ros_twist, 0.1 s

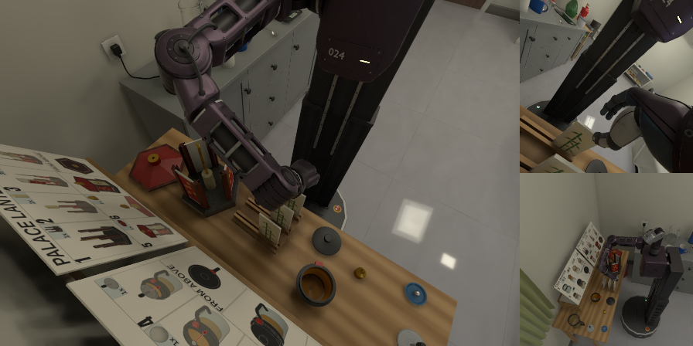R 333 -5 197, -15 3 -99, -97 20 15, 29, tips 13 18 104, 20 60 105, 6 61 106, -8 33 56, -18 33 50. Base. Camera 654 51 732, -48 -24 -84, -46 89 1

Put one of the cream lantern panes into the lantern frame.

twist: {linear: {x: 0.002, y: -0.001, z: -0.007}, angular: {x: 0.00, y: 0.00, z: 0.00}}
gripper: {position: 0.029}
thumb: {thumb_x: 0.000, thumb_y: 0.000, thumb_z: 0.000}
index: {index_x: 0.000, index_y: 0.000, index_z: 0.000}
middle: {middle_x: 0.000, middle_y: 0.000, middle_z: 0.000}
ring: {ring_x: 0.000, ring_y: 0.000, ring_z: 0.000}
little: {little_x: 0.000, little_y: 0.000, little_z: 0.000}
cmd_vel: {linear: {x: 0.000, y: 0.000}, angular: {z: 0.00}}
